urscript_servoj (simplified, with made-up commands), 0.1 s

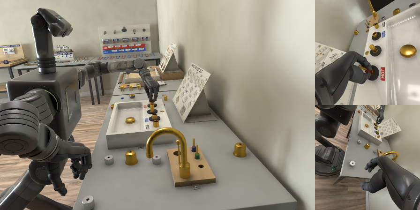R joints 103 125 -78 124 131 -91 -62, 175 -423 178, 1 1 -100, 39 92 1, 42, tips 15 18 124, 24 76 125, 6 76 125, -10 40 66, -22 39 60. L joints 81 83 -74 103 117 -65 -46, 418 360 115, 0 -4 -100, -50 87 -3, 4, tips 10 -38 123, 23 -51 123, 6 -64 125, -10 -43 56, -22 -42 51. Torso joints 240. Base. Camera 361 -895 519, 7 94 -33, 99 -10 -6
right: servoj([1.7920, 2.1755, -1.3641, 2.1572, 2.2854, -1.5883, -1.0781])
right: rq_move(143)
right: set_thumb([0.015, 0.018, 0.124])
right: set_index([0.024, 0.076, 0.125])
right: set_middle([0.006, 0.076, 0.125])
right: set_ring([-0.010, 0.040, 0.066])
right: set_little([-0.022, 0.039, 0.060])
left: servoj([1.4212, 1.4523, -1.2887, 1.7890, 2.0428, -1.1363, -0.8051])
left: rq_move(244)
left: set_thumb([0.010, -0.038, 0.123])
left: set_index([0.023, -0.051, 0.123])
left: set_middle([0.006, -0.064, 0.125])
left: set_ring([-0.010, -0.043, 0.056])
left: set_little([-0.022, -0.042, 0.051])
set_torso([0.240])
set_base([0.000, 0.000, 0.0000])

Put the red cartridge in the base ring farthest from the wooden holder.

right: servoj([1.7937, 2.1792, -1.3597, 2.1583, 2.2885, -1.5921, -1.0783])
right: set_thumb([0.015, 0.019, 0.124])
right: set_index([0.023, 0.075, 0.125])
right: set_little([-0.021, 0.039, 0.060])
left: servoj([1.4181, 1.4587, -1.2859, 1.7986, 2.0485, -1.1326, -0.8046])
left: set_thumb([0.010, -0.037, 0.123])
left: set_index([0.023, -0.052, 0.123])
left: set_middle([0.006, -0.065, 0.125])
set_base([0.000, 0.000, -0.0009])
